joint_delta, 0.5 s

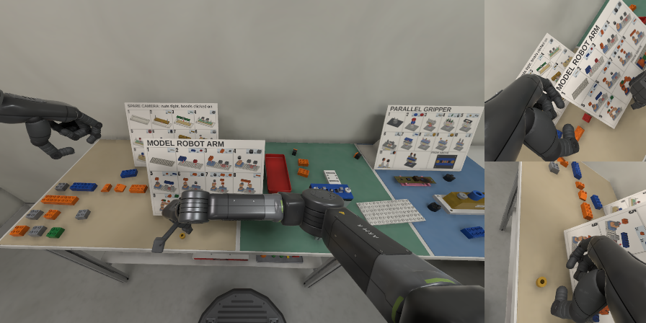R joints 57 -2 -86 96 35 -69 39, 325 208 915, 1 -1 -100, 53 85 -1, 17, tips 17 24 106, 17 70 108, 6 44 74, -10 41 66, -22 39 60. L joints 88 86 -57 115 103 -81 1, 368 364 1214, 0 0 -100, -86 51 0, 15, tips 17 -26 107, 17 -68 108, 6 -43 74, -10 -40 66, -22 -39 59. Torso joints 376. Base. Head 0 45. Camera 73 5 1471, 71 0 -71, 0 -100 0

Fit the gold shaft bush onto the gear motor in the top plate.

R490501480473497546494499t500500500m500500500r500500499l500500500 L500500500500501500500501t500500500i500500500m500500500l500500500 B500500500 E500500
